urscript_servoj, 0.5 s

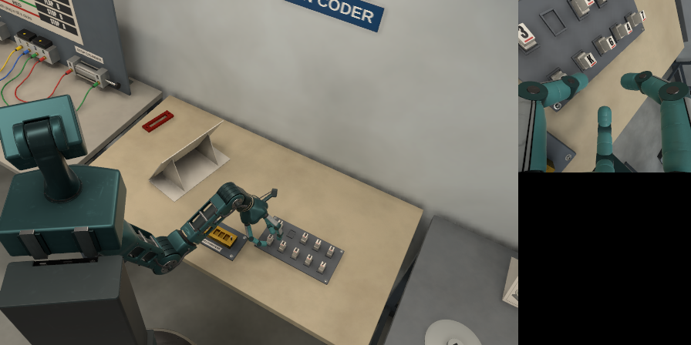R joints 60 20 102 -1 -84 114, 252 -474 94, -39 -52 -76, -92 22 33, 45, tips 0 -31 153, 26 15 152, -27 16 152. Torso joints 716. Base. Camera -526 -262 1343, 64 -12 -76, -11 -99 7
servoj([1.0422, 0.3539, 1.7790, -0.0200, -1.4734, 1.9945])
rq_move(177)
set_thumb([0.000, -0.031, 0.153])
set_index([0.026, 0.015, 0.152])
set_middle([-0.027, 0.016, 0.152])
set_torso([0.716])
set_base([0.000, 0.000, 0.0000])

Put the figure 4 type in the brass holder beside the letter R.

servoj([1.2551, 0.5693, 1.3905, 0.1156, -1.3036, 1.7831])
rq_move(176)
set_index([0.027, 0.015, 0.152])
set_base([0.000, 0.000, -0.0004])
